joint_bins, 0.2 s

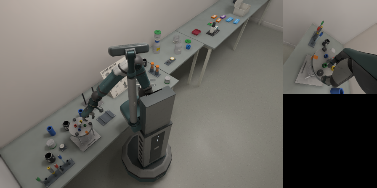R joints -80 7 127 14 -5, 124 450 262, 4 -9 -100, 10 99 -8, 19, tips 15 23 124, 16 70 125, 6 43 74. Torso joints 663. Base. Camera -773 521 1502, 56 -33 -76, -50 -87 0

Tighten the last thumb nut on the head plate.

126 129 134 112 103 50 128 128 128 128 128 128 128 128 128 128 128 128 128
